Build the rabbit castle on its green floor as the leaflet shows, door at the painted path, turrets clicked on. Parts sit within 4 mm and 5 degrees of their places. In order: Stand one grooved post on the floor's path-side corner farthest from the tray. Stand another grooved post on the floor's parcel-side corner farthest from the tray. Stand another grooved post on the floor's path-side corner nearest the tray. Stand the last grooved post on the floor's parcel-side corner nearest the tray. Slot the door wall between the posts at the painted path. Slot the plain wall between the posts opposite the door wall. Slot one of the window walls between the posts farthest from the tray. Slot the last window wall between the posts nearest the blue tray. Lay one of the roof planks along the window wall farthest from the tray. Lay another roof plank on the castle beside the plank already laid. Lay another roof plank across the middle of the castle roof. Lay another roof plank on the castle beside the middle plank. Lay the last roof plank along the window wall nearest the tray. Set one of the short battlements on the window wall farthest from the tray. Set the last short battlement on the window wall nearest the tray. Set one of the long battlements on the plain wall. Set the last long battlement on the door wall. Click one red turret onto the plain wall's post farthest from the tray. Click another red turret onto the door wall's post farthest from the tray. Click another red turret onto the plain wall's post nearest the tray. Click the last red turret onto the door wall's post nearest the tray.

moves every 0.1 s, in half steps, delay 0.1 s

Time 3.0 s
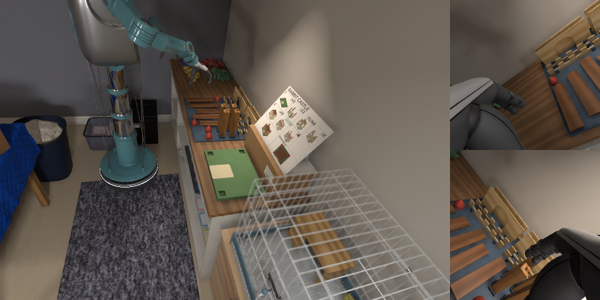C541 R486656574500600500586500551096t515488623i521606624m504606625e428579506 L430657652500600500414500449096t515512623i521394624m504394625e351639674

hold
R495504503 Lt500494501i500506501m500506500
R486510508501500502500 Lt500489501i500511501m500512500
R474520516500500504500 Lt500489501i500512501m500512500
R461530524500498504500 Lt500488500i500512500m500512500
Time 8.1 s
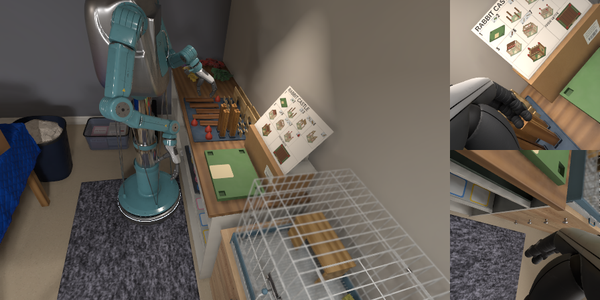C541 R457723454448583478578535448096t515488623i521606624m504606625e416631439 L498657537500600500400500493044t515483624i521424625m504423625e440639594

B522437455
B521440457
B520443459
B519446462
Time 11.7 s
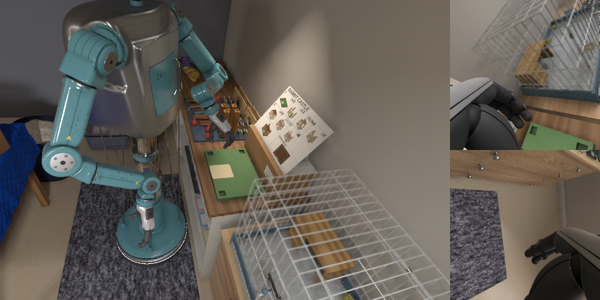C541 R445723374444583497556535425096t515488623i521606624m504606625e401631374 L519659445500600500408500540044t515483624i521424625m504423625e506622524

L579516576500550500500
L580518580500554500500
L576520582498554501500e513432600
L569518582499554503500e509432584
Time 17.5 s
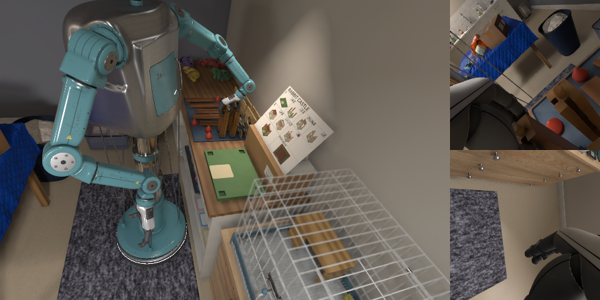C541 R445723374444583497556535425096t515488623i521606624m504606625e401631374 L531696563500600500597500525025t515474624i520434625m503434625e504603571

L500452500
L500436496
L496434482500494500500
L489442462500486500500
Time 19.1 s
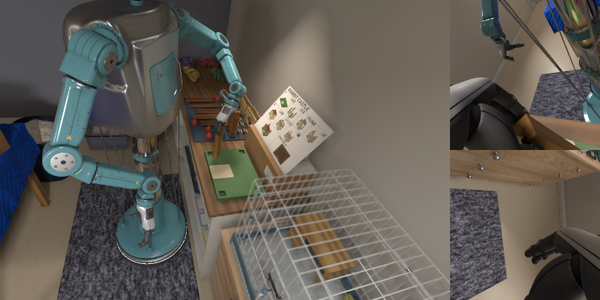C541 R445723374444583497556535425096t515488623i521606624m504606625e401631374 L521681493500600501541499591025t515474624i520434625m503434624e505600572

L523508370499452498500e528532424
L527508373499454498500e524534417
L533510374498454497500e517538410
L538512378498454497500
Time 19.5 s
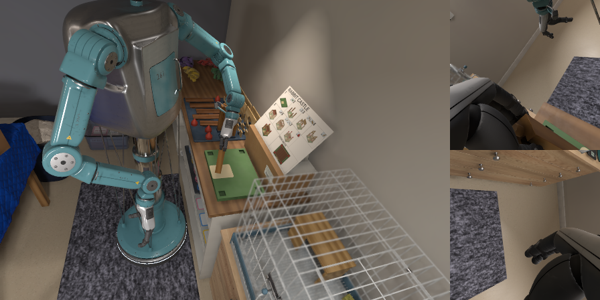C541 R445723374444583497556535425096t515488623i521606624m504606625e401631374 L525683466499600502508499600025t514473624i520434625m503433625e511607555

L535516389499458498500
L531520406499466498500
L524520431499476498500
L514518458499484498500
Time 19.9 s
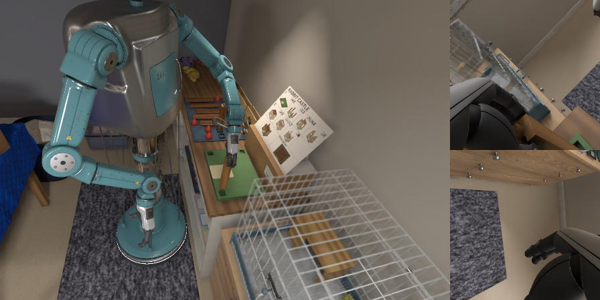C541 R445723374444583497556535425096t515488623i521606624m504606625e401631374 L532686444499600501480499598025t514473624i520434625m503433625e512615535

L507512481
hold
L502500499501500497500
hold
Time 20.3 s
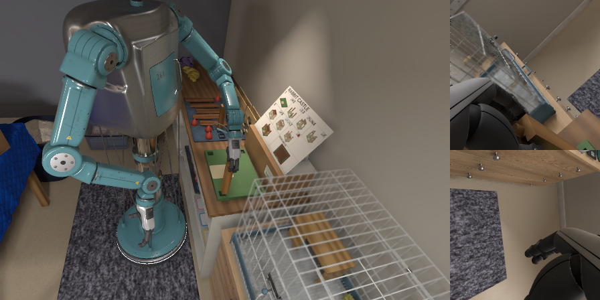C541 R445723374444583497556535425096t515488623i521606624m504606625e401631374 L533688440499600500475499597025t514473624i520434625m503433625e510617529

L499500498
hold
L497502499498500501500
L494506499
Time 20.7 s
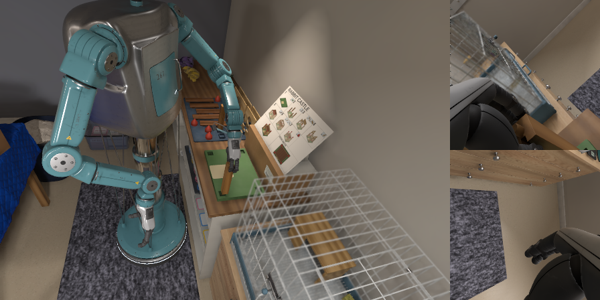C541 R445723374444583497556535425096t515488623i521606624m504606625e401631374 L533688440500600501475499597025t514473624i520434625m503433625e510618529

L492508498498500501500
L492506498
L496508498
L499508498
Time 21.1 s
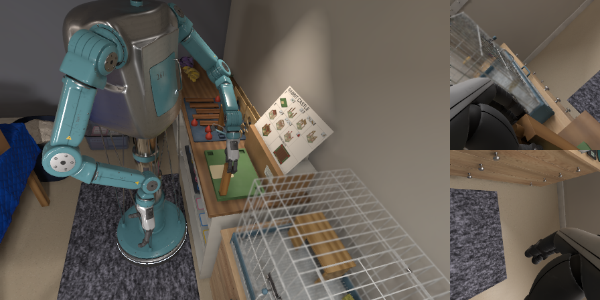C541 R445723374444583497556535425096t515488623i521606624m504606625e401631374 L532690439499600499475500597025t514473624i520434625m503433625e510619529

L500510500
L501510502
L501510502
L500508500
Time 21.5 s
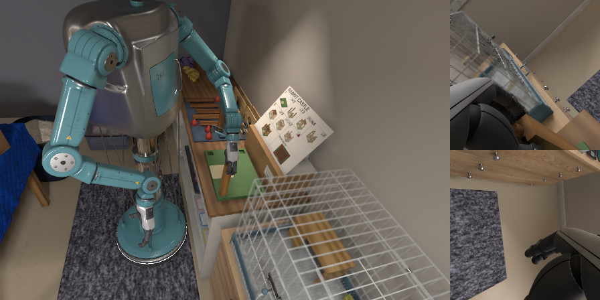C541 R445723374444583497556535425096t515488623i521606624m504606625e401631374 L532692439499600500475500597025t514473624i520434625m503433625e509619528

L500508500
L500510500
L500510500
L500508500
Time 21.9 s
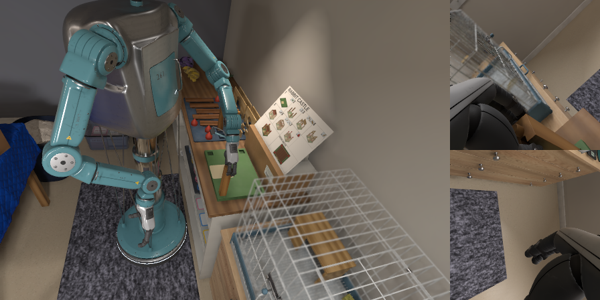C541 R445723374444583497556535425096t515488623i521606624m504606625e401631374 L532694439499600500475500597025t514473624i520434625m503433625e508620527

hold
L498500501
hold
hold
hold
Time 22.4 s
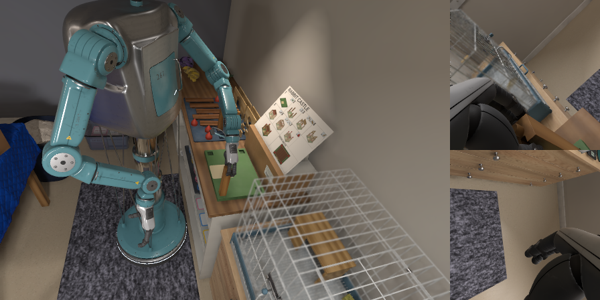C541 R445723374444583497556535425096t515488623i521606624m504606625e401631374 L532695439499600499475500597024t514473624i520434625m503433625e508620527

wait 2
Lt501483496i500512497m501506499
Lt500500501i500501500m500501500
Lt500501500i500499500m500499500
Lt500501500i500498500m500498500
Lt500501499i500498500m500497500
Li500497500m500497500
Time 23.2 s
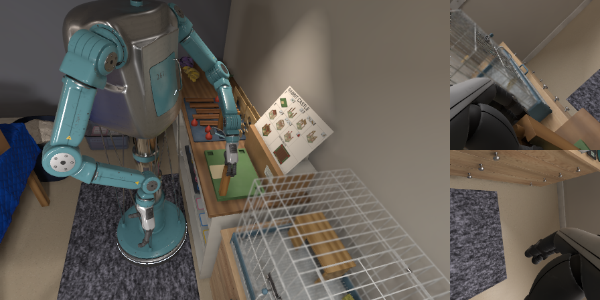C541 R445723374444583497556535425096t515488623i521606624m504606625e401631374 L532694439499600500475500597030t514476624i520432625m503431625e508620527

L500500500t501508500i500491500m500492500
Li501493500m500494500
Lt501505500
Lm501499500
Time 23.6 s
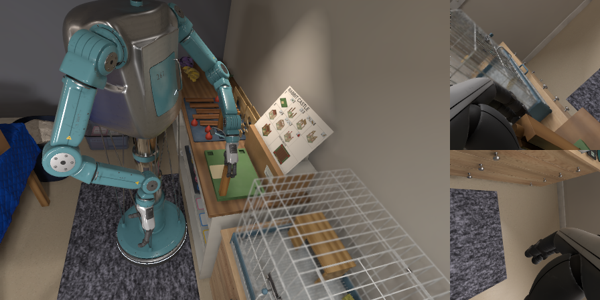C541 R445723374444583497556535425096t515488623i521606624m504606625e401631374 L532695439499600500475500597043t515483624i520424625m503424625e508620527

L500494500
L500482500
L500464500
L500446500
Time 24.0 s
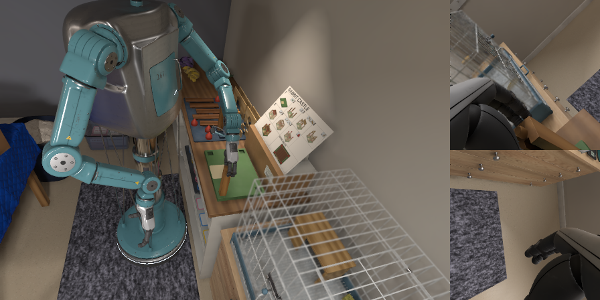C541 R445723374444583497556535425096t515488623i521606624m504606625e401631374 L532692439499600499475500597044t515483624i521424625m504424625e509620528

L504436507500496500500
L507434515500488500500
L512448530500478500500t500500501
L519466547500466500500
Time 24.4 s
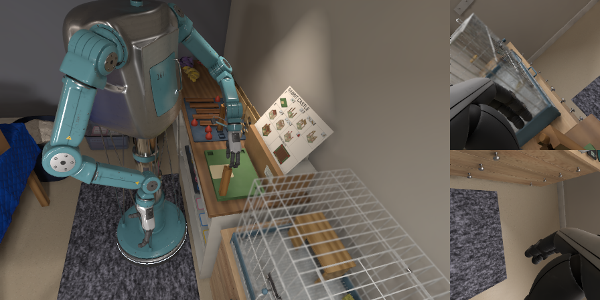C541 R445723374444583497556535425096t515488623i521606624m504606625e401631374 L533678441500600499469501595044t515483624i521424625m504424625e511616533

L523486561501456502500
L527498570501450502500
L529504574500446500500
L527504575500446500500
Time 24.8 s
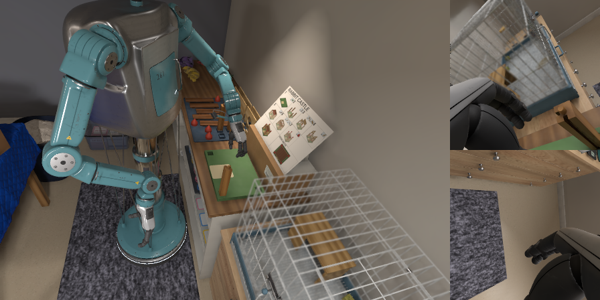C541 R445723374444583497556535425096t515488623i521606624m504606625e401631374 L538676455499600499439500580044t515483625i521424625m504424625e507618544

L526504576500446500500e474508542
L526504576502444499500
L526504576502444499500
L523506575500446500500
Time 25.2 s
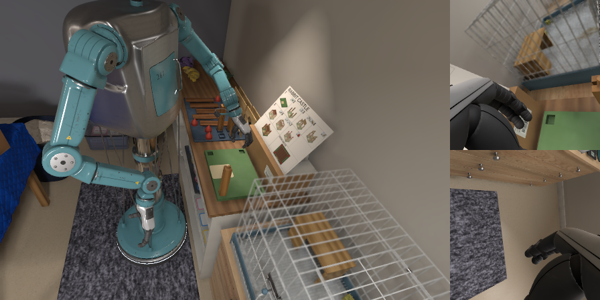C541 R445723374444583497556535425096t515488623i521606624m504606625e401631374 L544676472500600499412500548044t515483625i521424625m504424625e501621553

L521506576500446500500
L518504576502446499500
L517504577503446501500e484502517
L514504576501446502500e486502516
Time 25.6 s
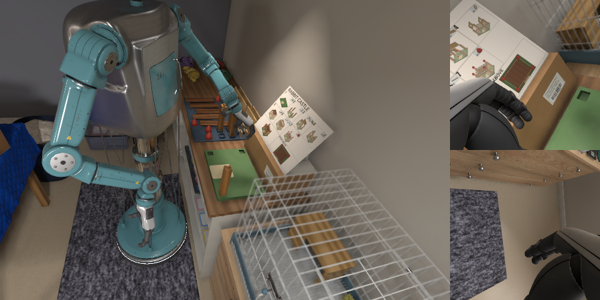C541 R445723374444583497556535425096t515488623i521606624m504606625e401631374 L548677488500600499400500509044t515483625i521424625m504424625e496623558

L514504576500444500500e485504514
L510506576502444499500e486504511
L508504577503446501500
L508504577501446502500
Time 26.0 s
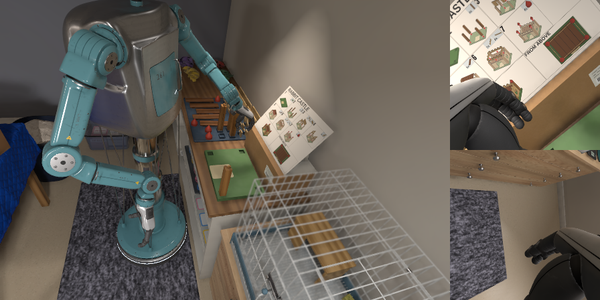C541 R445723374444583497556535425096t515488623i521606624m504606625e401631374 L551678505500600499405500468044t515483625i521424625m504424625e493623562

L505504577500446500500
L502504579502446499500
L499504578503446501500
L499504578501446502500
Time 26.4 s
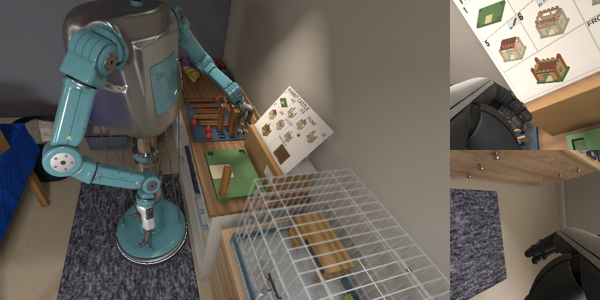C541 R445723374444583497556535425096t515488623i521606624m504606625e401631374 L552679522501600499426500433044t515483625i521424625m504424625e489624564

L497506579501444502500e495498508
L496504580502444499500
L494504579502446499500
L493504580501446502500
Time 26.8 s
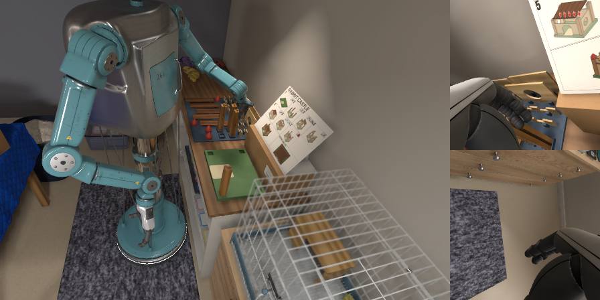C541 R445723374444583497556535425096t515488623i521606624m504606625e401631374 L551680539501600500459500409044t515483625i521424625m504424625e488624566

L491504581501446502500
L490504579500446500500
L490506575500448500500
L491510569501452502500e505496504
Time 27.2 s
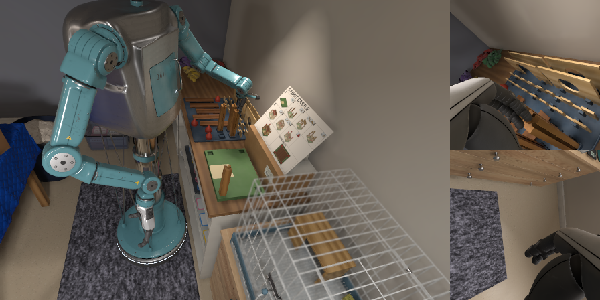C541 R445723374444583497556535425096t515488623i521606624m504606625e401631374 L549681556500600499499499400044t515483625i521424625m504424625e486624567

L492512556503462501500e506494501
L495510538502474499500
L497508518500486500500
L498504508
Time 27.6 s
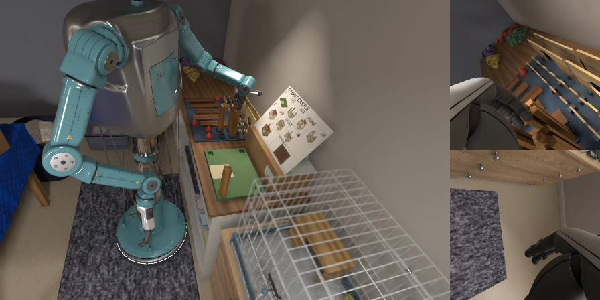C541 R445723374444583497556535425096t515488623i521606624m504606625e401631374 L548683567500600500524500403044t515483625i521424625m504424625e487623567

hold
hold
hold
L502506499
L502516499
